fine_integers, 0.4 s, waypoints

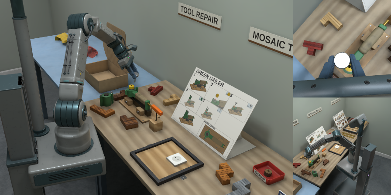R 455 435 185, 46 -17 -87, -51 -85 -10, 34. Base. Camera -5 -1241 980, 26 84 -48, 95 -30 0
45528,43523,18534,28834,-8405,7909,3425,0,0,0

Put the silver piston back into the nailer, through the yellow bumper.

43014,43700,18590,27934,-6561,8823,2446,-1,2,1
